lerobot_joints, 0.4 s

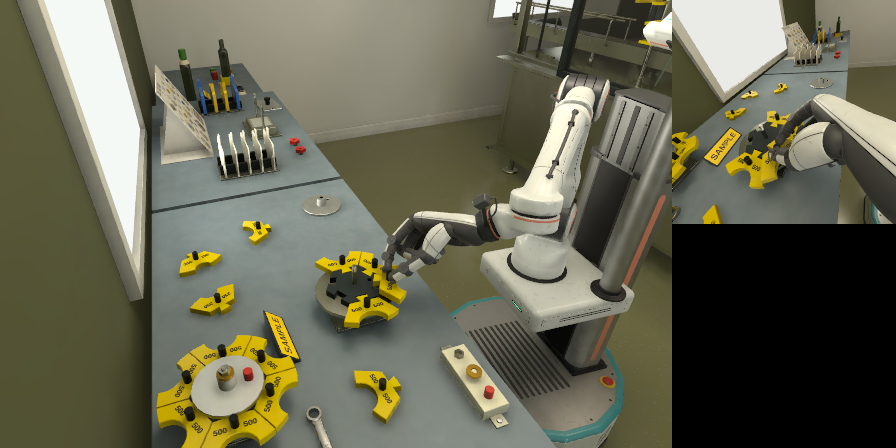R joints -43 2 106 -84 82 136, 614 225 111, 71 15 -69, 21 -98 0, 0, tips 32 53 178, 31 83 175, 8 57 91, -14 53 83, -30 53 77. Torso joints 277. Camera 894 895 700, -19 -82 -55, -97 24 -3
{"j1.pos": -43.5, "j2.pos": 2.0, "j3.pos": 106.4, "j4.pos": -84.0, "j5.pos": 82.5, "j6.pos": 135.6, "grip.pos": 0, "thumb_x.pos": 31.9, "thumb_y.pos": 53.4, "thumb_z.pos": 178.1, "index_x.pos": 31.2, "index_y.pos": 82.5, "index_z.pos": 174.8, "middle_x.pos": 7.6, "middle_y.pos": 57.0, "middle_z.pos": 90.7, "ring_x.pos": -14.1, "ring_y.pos": 53.3, "ring_z.pos": 83.0, "little_x.pos": -30.4, "little_y.pos": 53.3, "little_z.pos": 77.3, "t1.pos": 276.9}

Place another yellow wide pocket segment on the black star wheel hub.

{"j1.pos": -42.8, "j2.pos": 2.3, "j3.pos": 105.9, "j4.pos": -82.2, "j5.pos": 81.9, "j6.pos": 134.4, "grip.pos": 0, "thumb_x.pos": 34.1, "thumb_y.pos": 71.6, "thumb_z.pos": 172.2, "index_x.pos": 29.8, "index_y.pos": 69.5, "index_z.pos": 169.7, "middle_x.pos": 7.6, "middle_y.pos": 57.0, "middle_z.pos": 90.7, "ring_x.pos": -13.6, "ring_y.pos": 53.4, "ring_z.pos": 83.6, "little_x.pos": -29.7, "little_y.pos": 53.0, "little_z.pos": 77.5, "t1.pos": 276.8}
